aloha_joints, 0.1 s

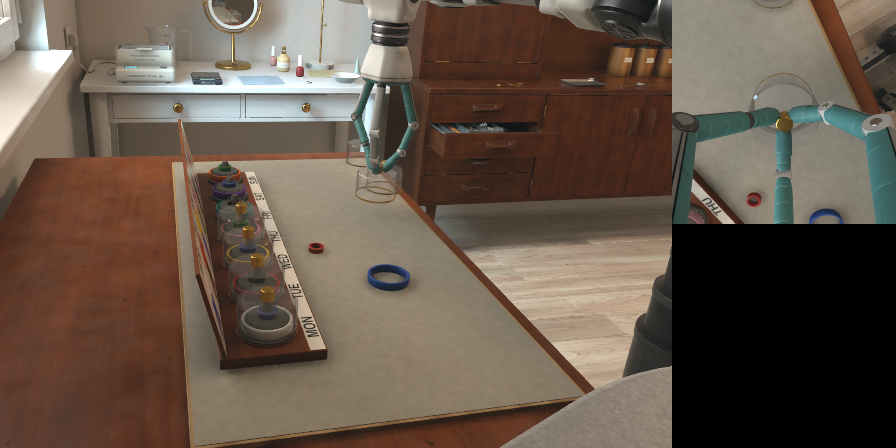R joints 123 91 -116 118 -91 90 106, 383 -399 98, 0 0 -100, -20 98 0, 10, tips 0 -11 198, 10 6 199, -10 6 199. Torso joints 267. Base. Camera 1024 429 438, -52 -76 -40, -84 54 6
[2.142, 1.581, -2.033, 2.061, -1.585, 1.573, 1.855, 0.06, 0.000, -0.011, 0.198, 0.010, 0.006, 0.199, -0.010, 0.006, 0.199, 0.267, 0.000, 0.000, 0.000]

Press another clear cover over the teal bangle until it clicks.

[2.121, 1.439, -2.000, 1.857, -1.526, 1.562, 1.778, 0.00, 0.000, 0.000, 0.194, -0.006, -0.003, 0.192, 0.006, -0.003, 0.192, 0.267, 0.000, 0.000, 0.000]
